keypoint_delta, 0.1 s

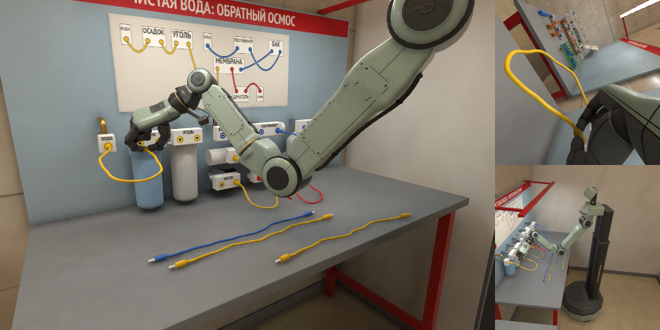R -304 165 843, -37 86 35, -85 -16 -51, 1, tips 21 41 128, 24 68 131, 8 54 76, -13 51 68. Base. Camera 396, 0 24 97, 100 1 0

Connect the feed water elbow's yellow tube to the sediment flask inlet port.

R487496524491497497499498501t502513495i503487493m500500500r500500500 B500500500
